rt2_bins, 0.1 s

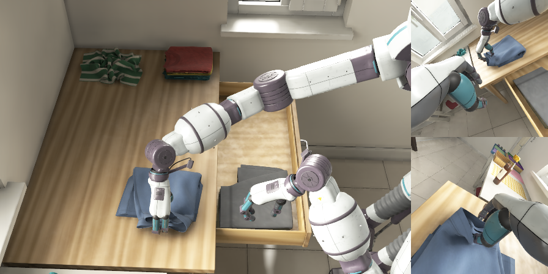R 863 80 155, 0 -5 -100, 13 99 -5, 36, tips 21 30 153, 30 86 154, 5 86 155. L 551 166 329, 0 0 -100, -100 0 0, 45, tips 22 -25 153, 30 -91 154, 6 -91 155. Base. Camera 749 1031 1618, -2 -67 -74, -100 1 1

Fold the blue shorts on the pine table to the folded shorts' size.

0 129 133 128 134 127 128 179 128 128 128 128 128 128 128 128 128 128 128 128 128 128 128 158 128 128 128 128 128 128 128 128 128 128 128 128
